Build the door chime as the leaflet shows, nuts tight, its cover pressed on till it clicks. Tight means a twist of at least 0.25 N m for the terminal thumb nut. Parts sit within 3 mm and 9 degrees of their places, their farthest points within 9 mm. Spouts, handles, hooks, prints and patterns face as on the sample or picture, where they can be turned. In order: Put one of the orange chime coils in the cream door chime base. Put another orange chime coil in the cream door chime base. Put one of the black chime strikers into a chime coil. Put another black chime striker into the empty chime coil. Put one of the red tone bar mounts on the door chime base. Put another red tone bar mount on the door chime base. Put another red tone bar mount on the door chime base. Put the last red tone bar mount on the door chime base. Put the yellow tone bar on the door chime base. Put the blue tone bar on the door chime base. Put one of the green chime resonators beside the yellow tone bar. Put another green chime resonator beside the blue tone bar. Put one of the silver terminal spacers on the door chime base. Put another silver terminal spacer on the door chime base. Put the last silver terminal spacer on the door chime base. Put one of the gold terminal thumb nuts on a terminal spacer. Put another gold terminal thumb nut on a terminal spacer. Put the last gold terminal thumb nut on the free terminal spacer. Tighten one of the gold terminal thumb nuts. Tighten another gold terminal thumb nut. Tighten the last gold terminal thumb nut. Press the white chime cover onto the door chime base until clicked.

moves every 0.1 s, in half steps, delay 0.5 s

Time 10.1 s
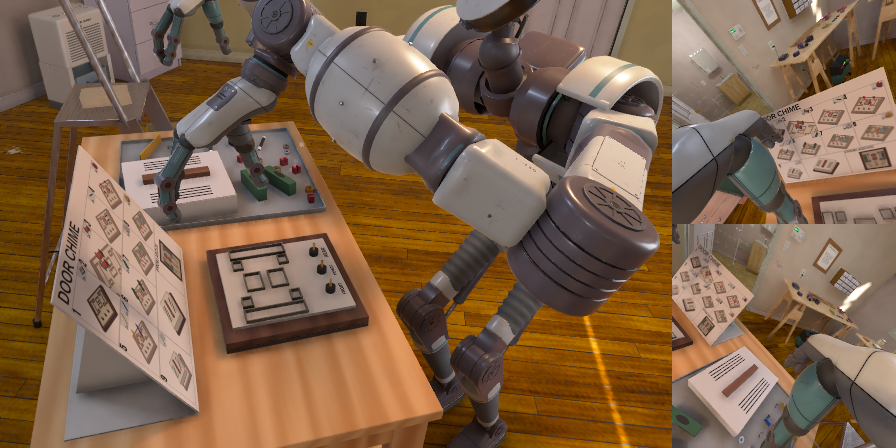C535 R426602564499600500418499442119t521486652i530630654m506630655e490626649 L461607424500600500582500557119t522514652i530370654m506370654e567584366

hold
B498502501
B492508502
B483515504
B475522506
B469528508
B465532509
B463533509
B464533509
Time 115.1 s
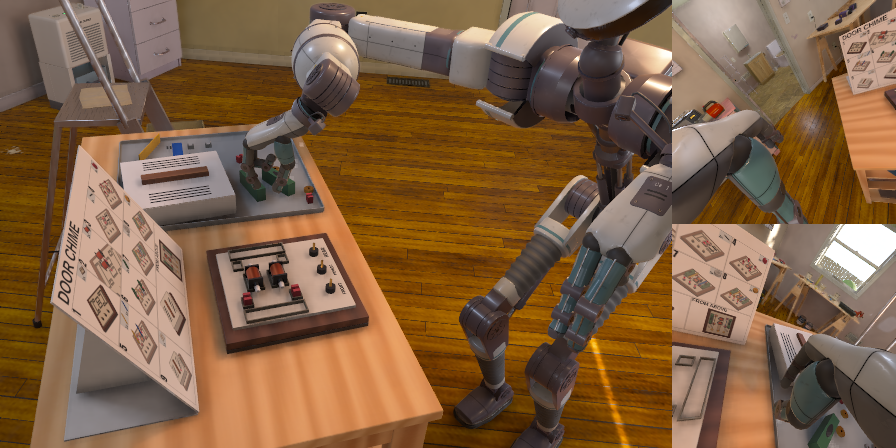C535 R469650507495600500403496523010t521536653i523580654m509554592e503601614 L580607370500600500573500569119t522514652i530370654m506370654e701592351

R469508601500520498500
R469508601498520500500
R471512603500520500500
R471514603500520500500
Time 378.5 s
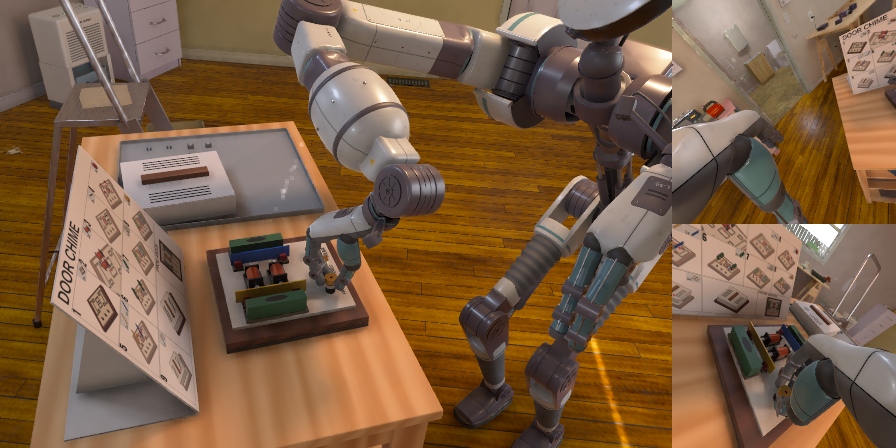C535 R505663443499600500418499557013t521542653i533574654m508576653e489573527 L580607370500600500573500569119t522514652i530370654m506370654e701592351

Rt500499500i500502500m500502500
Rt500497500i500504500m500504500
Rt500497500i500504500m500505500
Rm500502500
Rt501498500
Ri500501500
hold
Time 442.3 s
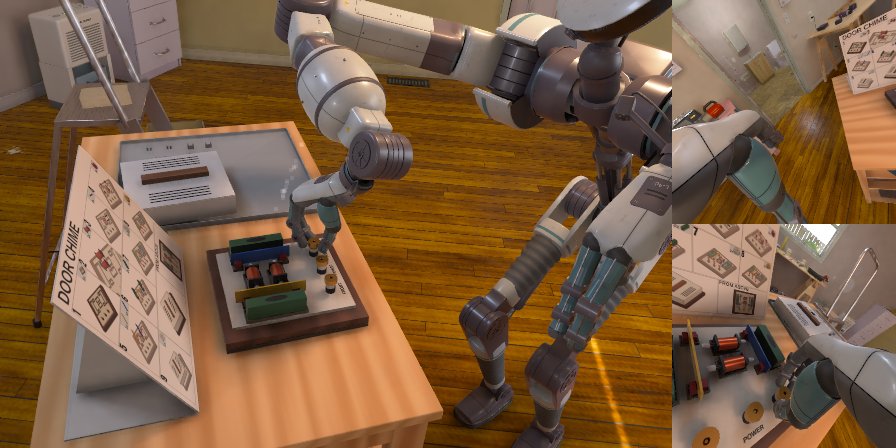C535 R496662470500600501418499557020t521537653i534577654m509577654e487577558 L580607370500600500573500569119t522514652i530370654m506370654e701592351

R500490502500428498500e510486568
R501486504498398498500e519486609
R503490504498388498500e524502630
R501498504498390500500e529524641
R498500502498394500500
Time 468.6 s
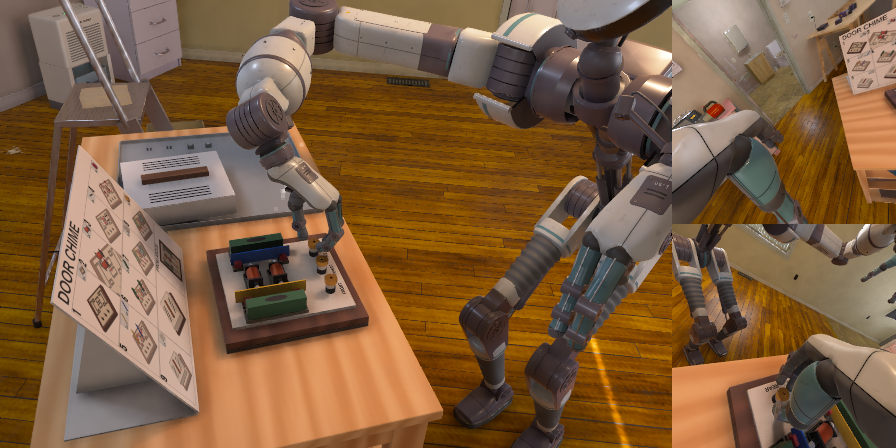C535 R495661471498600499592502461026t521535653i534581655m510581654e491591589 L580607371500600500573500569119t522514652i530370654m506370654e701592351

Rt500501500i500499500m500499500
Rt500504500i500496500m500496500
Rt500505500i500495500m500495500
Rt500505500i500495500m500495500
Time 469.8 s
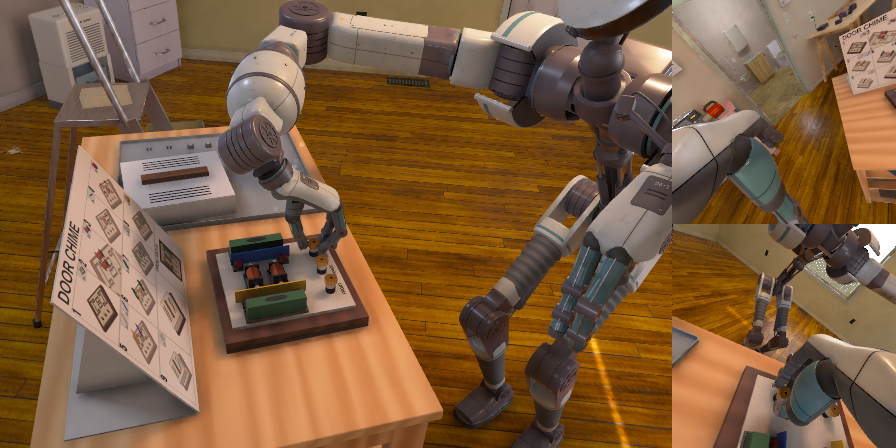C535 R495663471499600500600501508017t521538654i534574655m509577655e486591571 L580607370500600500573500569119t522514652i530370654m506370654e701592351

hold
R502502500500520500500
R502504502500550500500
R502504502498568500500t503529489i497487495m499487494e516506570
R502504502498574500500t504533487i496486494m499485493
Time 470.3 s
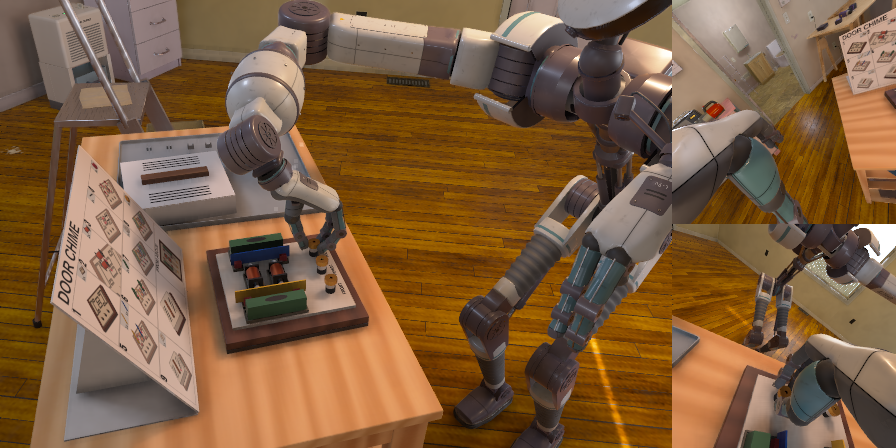C535 R495663471499600500600501508012t521541653i534573654m509575654e486591571 L580607370500600500573500569119t522514652i530370654m506370654e701592351

R502502502498576500500t505536484i496484493m499483492e523500575
R500502502498576500500t505537484
R502502502498576500500
R502502502498576500500e528494568
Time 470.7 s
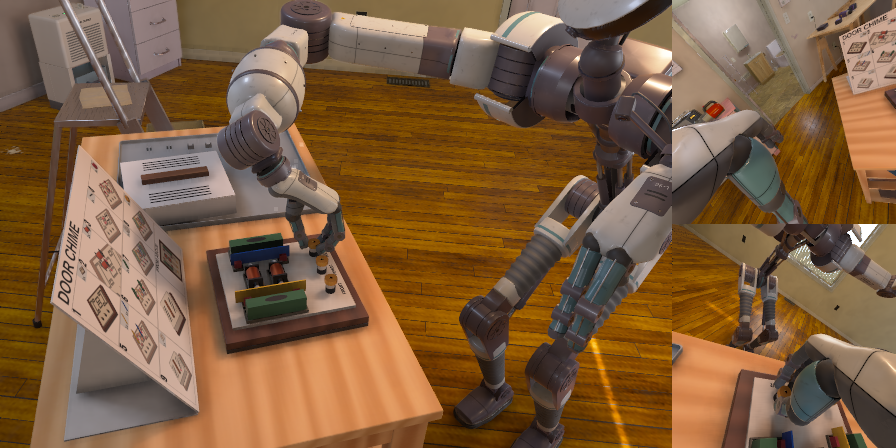C535 R495663471499600500599501485012t521541653i534572654m509575654e487592576 L580607370500600500573500569119t522514652i530370654m506370654e701592351

R502502500500576502500
R502502500500576502500
R502502500498574502500
R500502500498568502500e520492535
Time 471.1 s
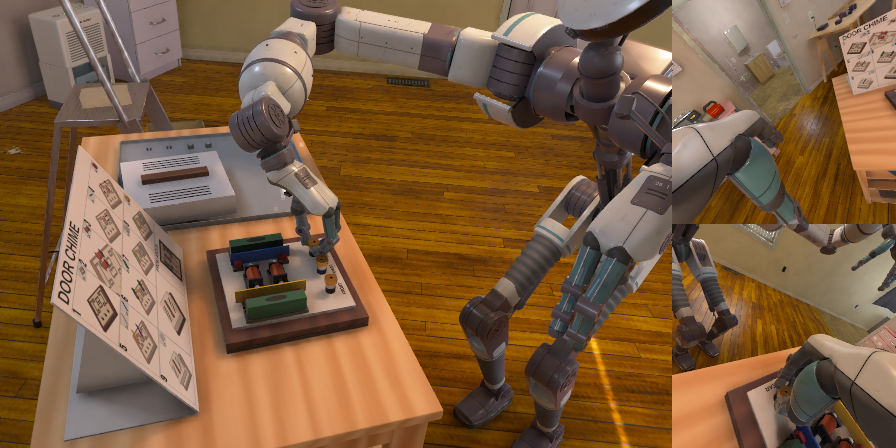C535 R495663471499600501577501436012t521542653i534573654m509575654e492592591 L580606370500600500573500569119t522514652i530370654m506370654e701592351

R500504500498566500500m498480491
R498502500500564500500
R498502500500562502500t510536485i497486495e503512510
R496502500500554502500
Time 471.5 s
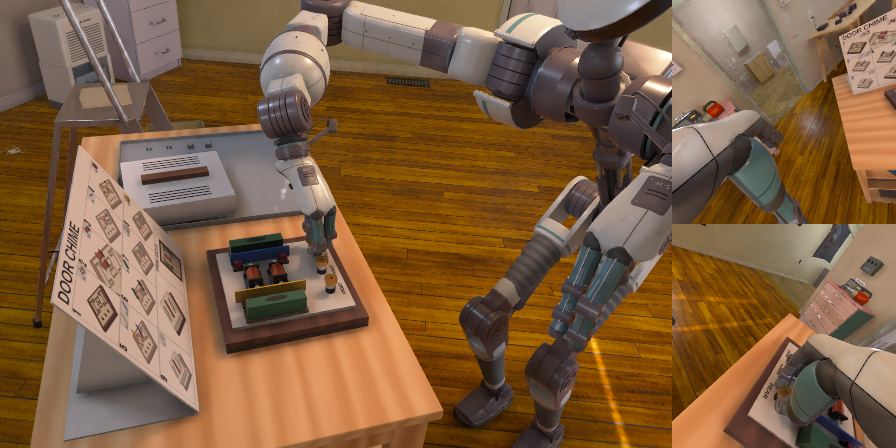C535 R496663471498600501532502405012t520542653i534572654m510576654e497590603 L580606370500600500573500569119t522514652i530370654m506370654e701592351

R496502500500546500500
R496502500500542500500
R498502500502542502500t512536485i497486494m498479490
R498502500502542502500
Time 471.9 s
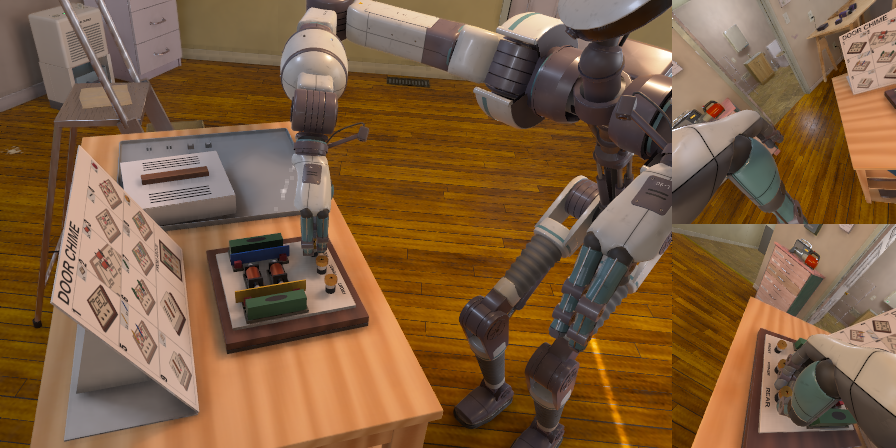C535 R496663471499600501486501401011t517542652i534571653m510577655e500590609 L580607370500600500573500569119t522514652i530370654m506370654e701592351

R498502500502542500500t514536485m498478490
R498502500502540500500
R498502500502540500500
R498502500502542500500t518536485m496477489e481488461
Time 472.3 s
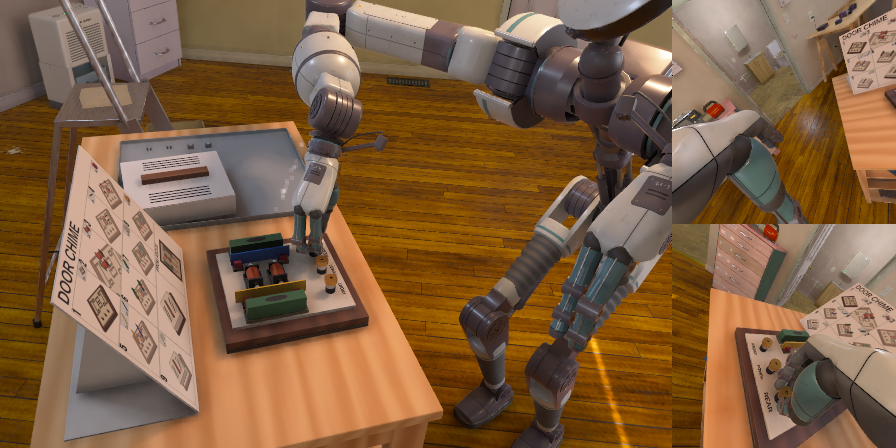C535 R497663471499600500455500411011t516542652i534571654m510577655e500591609 L580606370500600500573500569119t522514652i530370654m506370654e701592351

R498502500502542500500
R498502500502542500500t520536484i497489495
R498500500502540500500i496488495m501480490
R496500500502526500500
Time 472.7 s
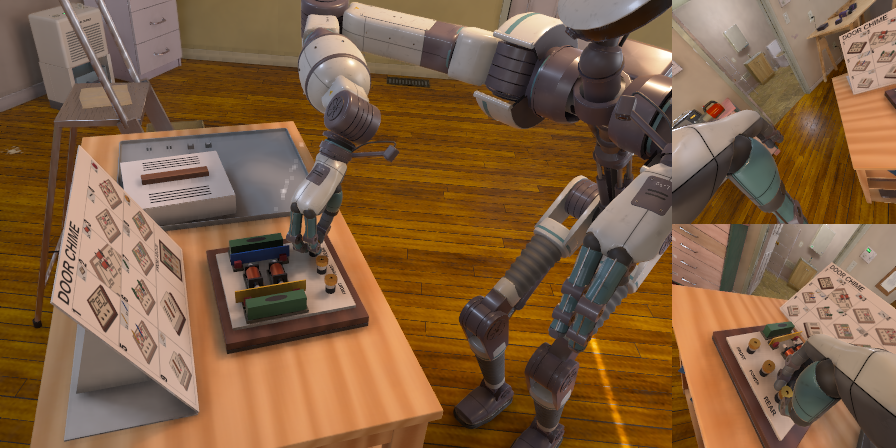C535 R497663470499600501432500427010t514543652i534569653m511577655e498592604 L580607370500600500573500569119t522514652i530370654m506370654e701592351

hold
Rt520535484i496486494
hold
Rt516527490i497489496m500485493
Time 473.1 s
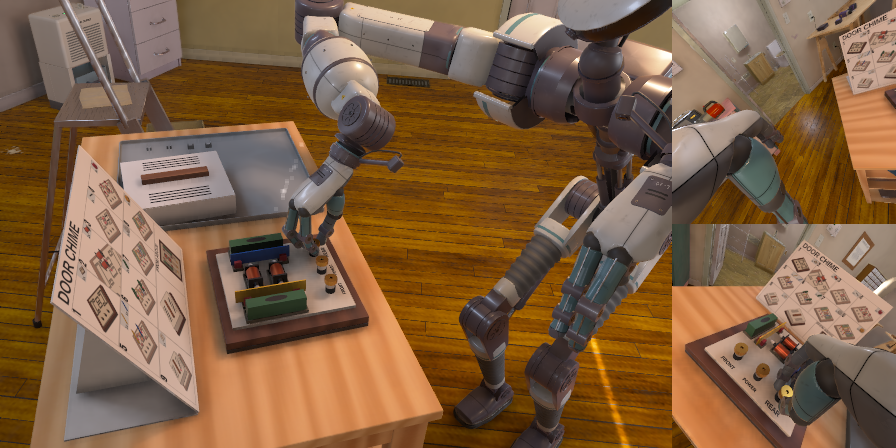C535 R497663470500600501413500450008t514544652i535569653m505574654e494590597 L580606370500600500573500569119t522514652i530370654m506370654e701592351

R498498500t505509498i499496499m500495498
Rt499500500i500501500m500501500
R498498498t500499500
Ri499502500
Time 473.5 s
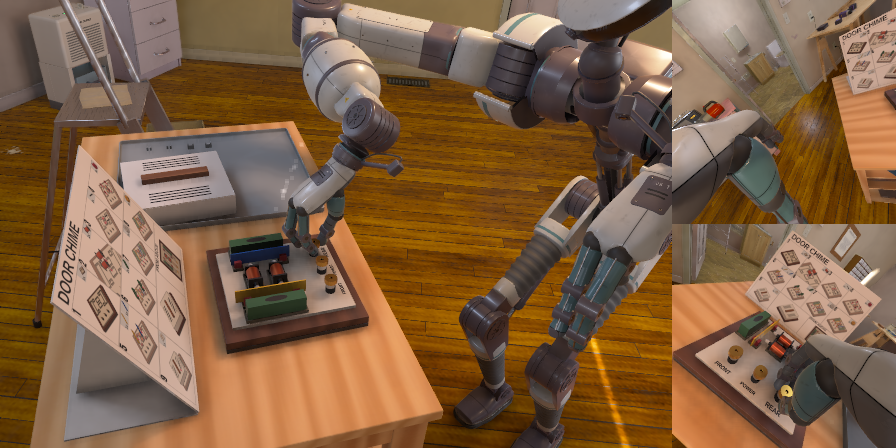C535 R497663470500600501410500456009t515544652i535570653m507575654e493590593 L580606370500600500573500569119t522514652i530370654m506370654e701592351

R498498500t502500500m500501500
Rt502498500i500504500m500503500
Rt504493500i500508500m500507499
Rt507493500i500510500m501506499
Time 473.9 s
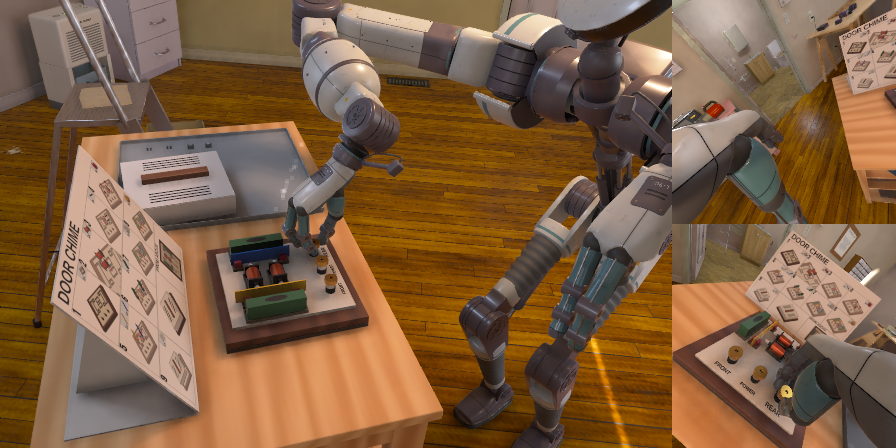C535 R497663470500600501410500457011t513542652i535570653m507577655e493590593 L580607370500600500573500569119t522514652i530370654m506370654e701592351

Rt507495501i499507501m502503500
R500496500500486500500t504499501i499503501m502499501
R500490502498454500500i499500501e521498557
R497484506496426500500e536504585
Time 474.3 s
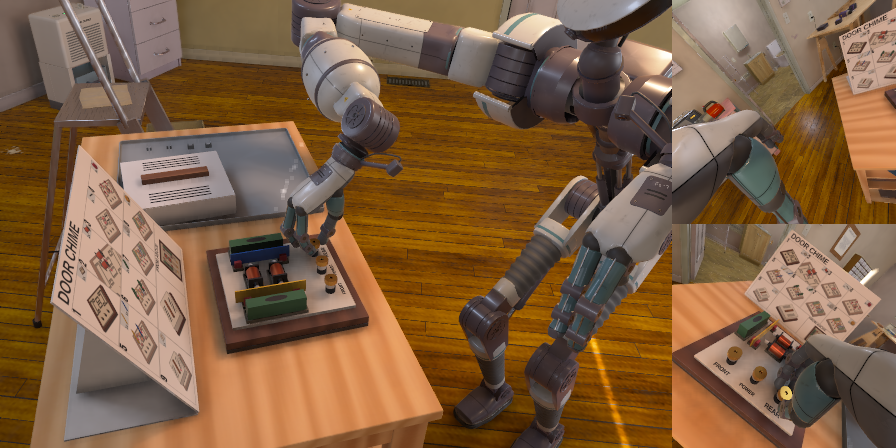C535 R496663470500600501410500457017t514539652i535574654m507579655e492590593 L580607370500600500573500569119t522514652i530370654m506370654e701592351

R497490506496418500500e539504579 Le498500500
R498504504496422500500e529502558 Le498502498
R498514500498428500500
R498512500498450500500
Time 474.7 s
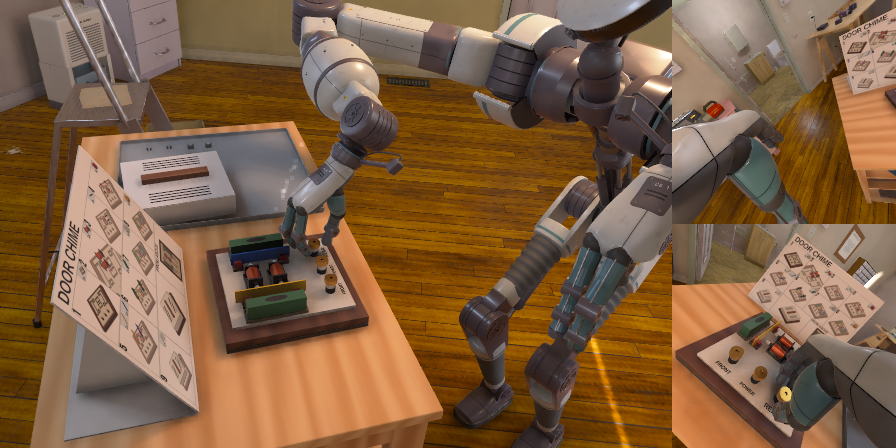C535 R496662470499600502413500450028t521533653i534582655m509582655e493590594 L580607370500600500573500569119t522514652i530370654m506370654e701592351

R500504500498478498500
R500500500498494498500
R500500500
hold
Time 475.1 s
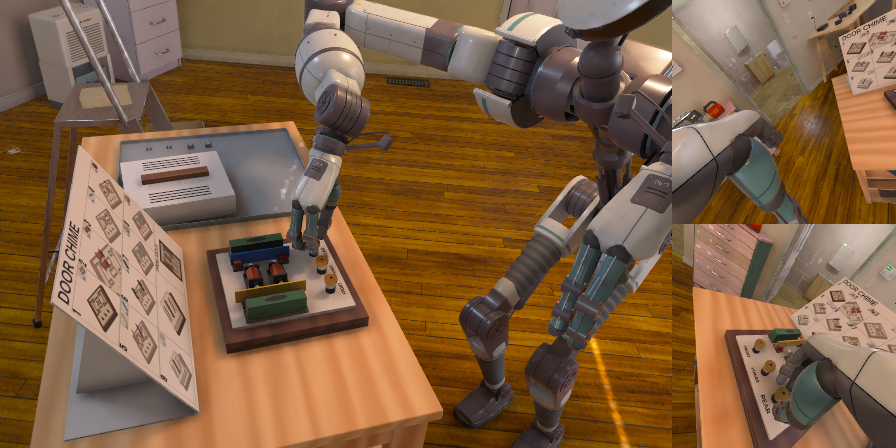C535 R496661471498600500454499411027t521534653i534582655m509582655e499590608 L580606371500600500573500569119t522514652i530370654m506370654e701592351

Rt500501500i500498500m500498500
Rt500504500i500495500m500495500
Rt500505500i500494500m500494500
Rt500505500i500494500m500494500
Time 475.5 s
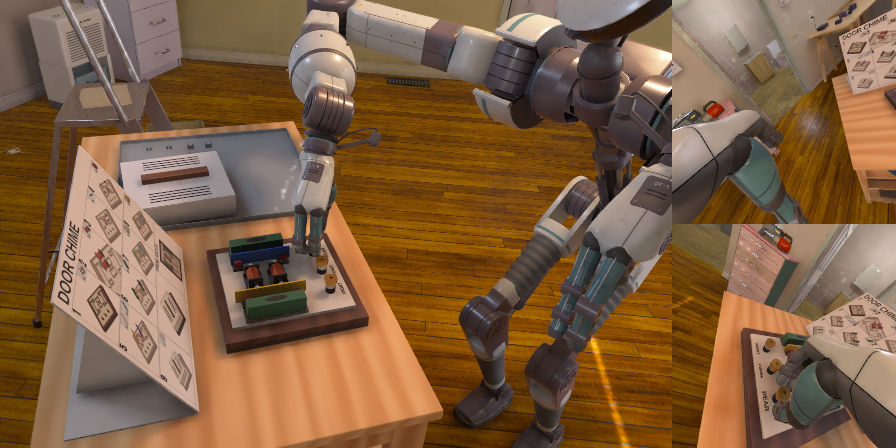C535 R496662471498600499469499405027t521534653i534582655m509582655e501591610 L580606370500600500573500569119t522514652i530370654m506370654e701592351

Rt500505500i500494500m500494500
Rt500499500i500494500m500499499
Rt501510497i499495498m499494497
Rt503524491i498489495m499488494
Rt504535486i497484493m499483492
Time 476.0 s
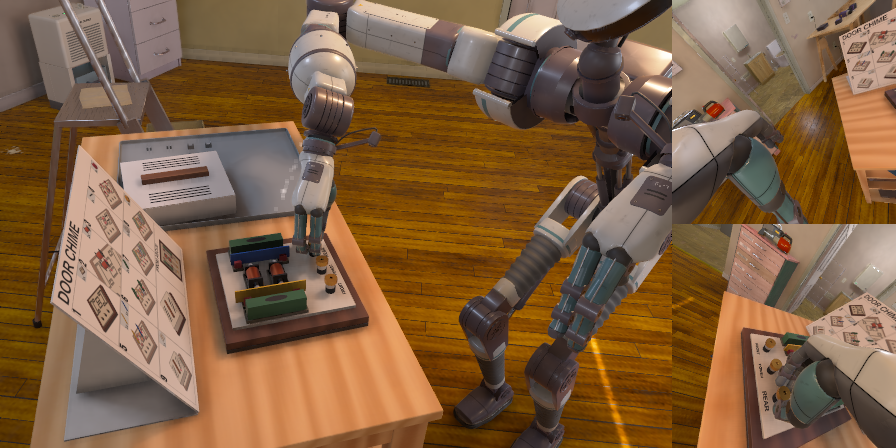C535 R496663471499600499469499405020t521537653i534578655m509577655e501591610 L580607370500600500573500569119t522514652i530370654m506370654e701592351

Rt503527490i497487495m499487494
Rt502525491i497488495
Rt503526490i497487495
hold
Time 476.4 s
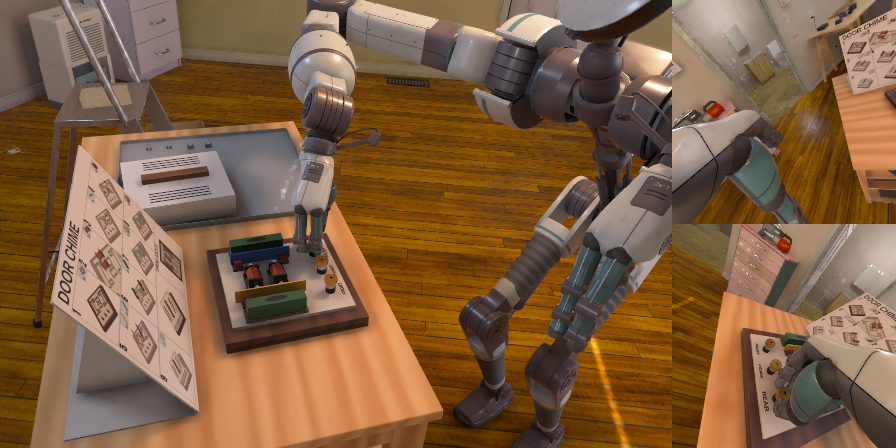C535 R496662471499600499469499405016t521538654i534574656m509575655e501591610 L580607370500600500573500569119t522514652i530370654m506370654e701592351

Rt503525491i498488496m500488495
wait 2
R502498498
hold
Rt502526490i497487495
Rt503530488i496485494m498486493
Rt503533486i496484493m498484492
R500498498500504500500t504535485i496483493m498483491
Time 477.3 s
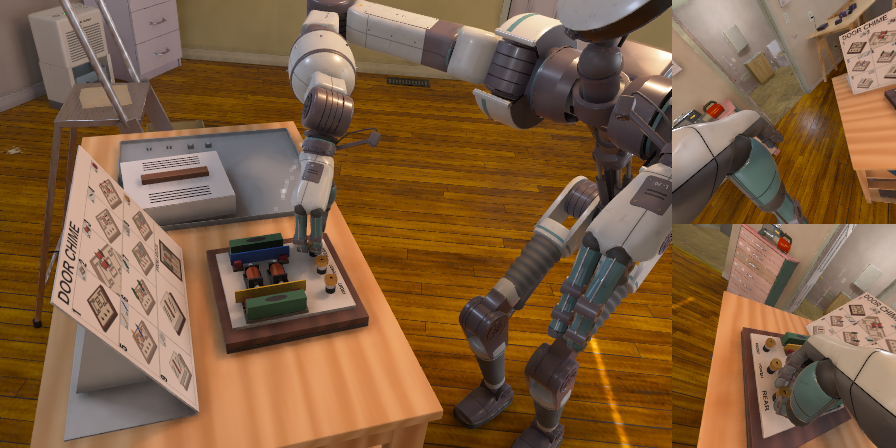C535 R496663471499600499469499405012t522541653i535573654m509574654e501591610 L580607370500600500573500569119t522514652i530370654m506370654e701592351

R500502498500518498500
R500504498500532498500m500484492
R500504498502538498500e490494483
R500504498502538500500
R500504498500538500500
R500502498500538500500
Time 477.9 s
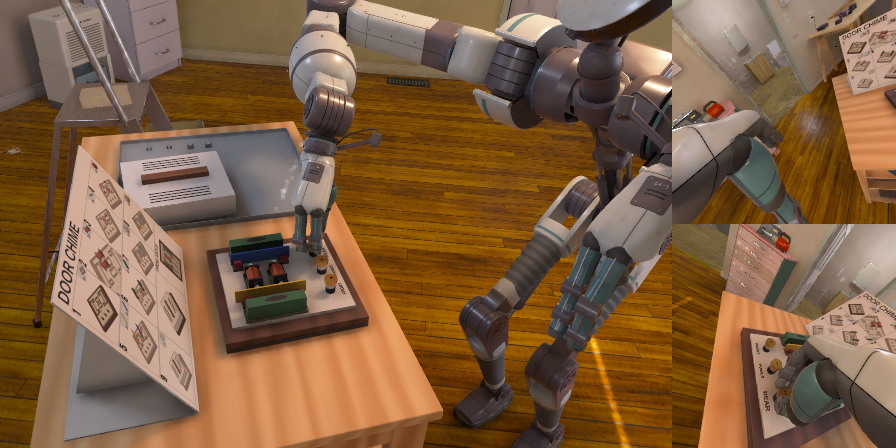C535 R496663471499600499466499406011t521541652i533573654m507573654e501591610 L580606370500600500573500569119t522514652i530370654m506370654e701592351

R500502498502538500500t512535485m499481491
R498504498502538500500e482492466
R498502500500538500500
R500502500502538500500t516535486i498487495m497479491
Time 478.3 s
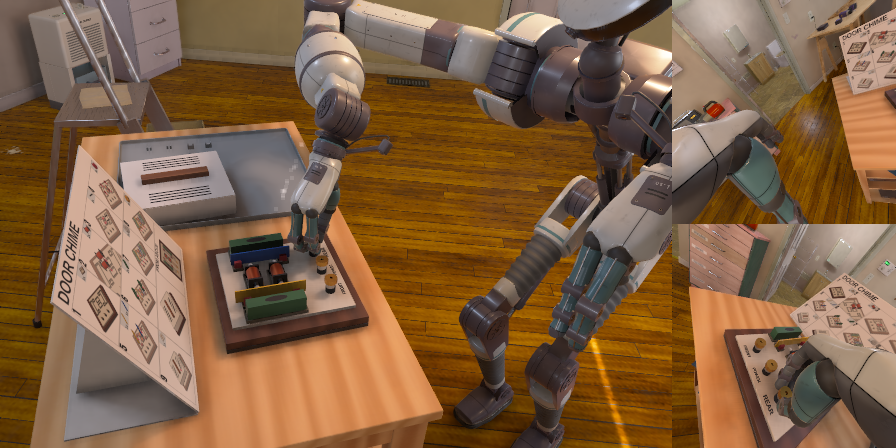C535 R496663471500600500443500418011t516542652i533571654m509575654e499590607 L580607370500600500573500569119t522514652i530370654m506370654e701592351

R498504500502538500500e479492455
R498502500502534500500t518535486m497478490
R500502500502520500500
Rt520534485
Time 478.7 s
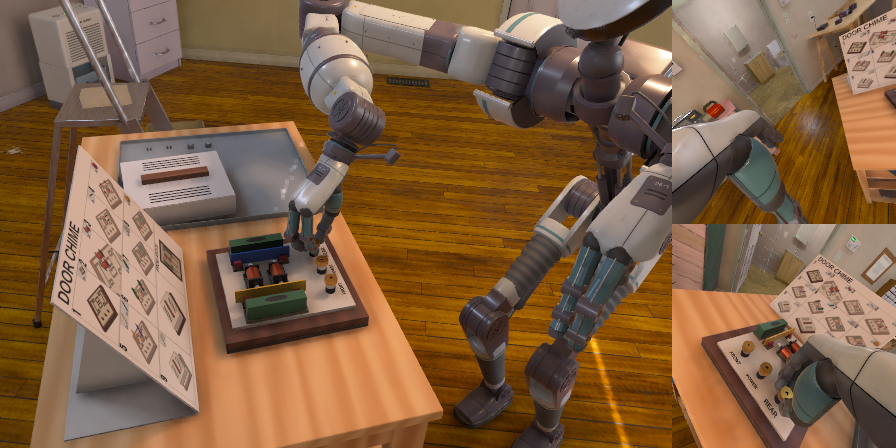C535 R497663470500600499423500436011t513542652i533570653m511576654e496590602 L580606370500600500573500569119t522514652i530370654m506370654e701592351

R498502500500502498500
Rt522534485
hold
Rt515523493i498492497m500485494
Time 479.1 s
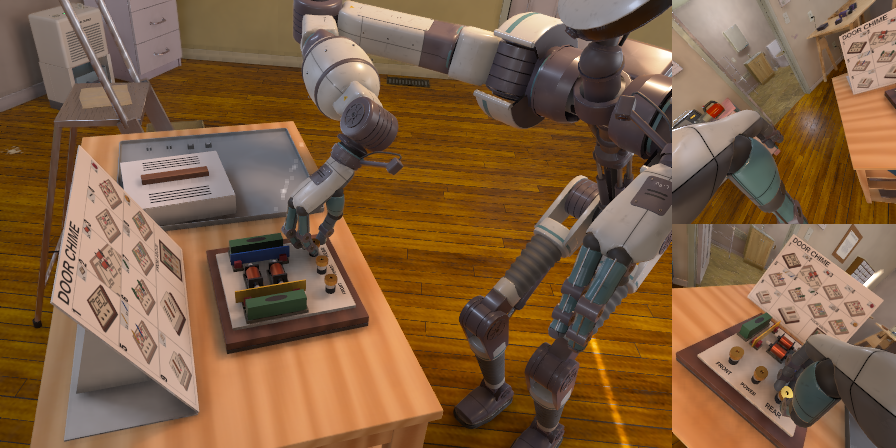C535 R497663470500600499410499456009t511543651i534568653m508576655e493589595 L580607370500600500573500569119t522514652i530370654m506370654e701592351

R498498500t504505499i499498499m500496499
Rt500499500i500501500m499500500
R500498500m499500500
Rt501500500i500502500m500501500
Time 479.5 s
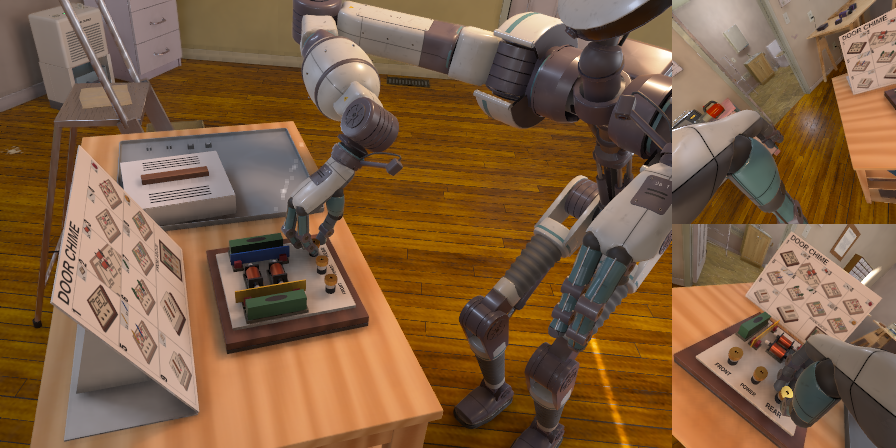C535 R497663470500600499410500456009t512543651i534568653m508576655e493589594 L580606370500600500573500569119t522514652i530370654m506370654e701592351

Rt502500500
Rt502497500i500504500m500503499
Rt506493501i500510501m500506499
Rt509493501i500512501
Rt508496502i499510502m501502500
